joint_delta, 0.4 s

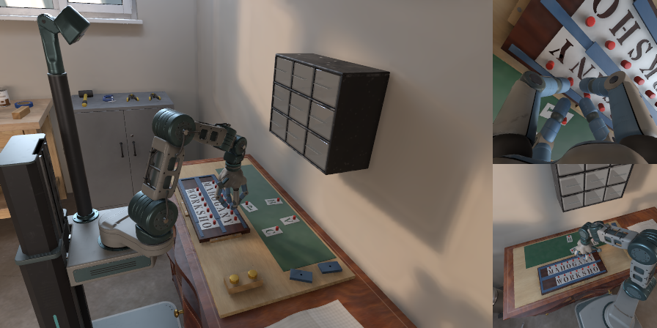R joints 53 -79 13 110 -5 57 -59, 473 39 79, 0 5 -100, 2 100 5, 26, tips 0 -23 157, 22 0 157, 0 23 158, -22 0 157. Torso joints 511. Base. Camera 91 -989 775, 36 83 -43, 93 -37 4

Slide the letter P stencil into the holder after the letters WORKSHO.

R411568600357533549079501i501500500m500500500r500500500
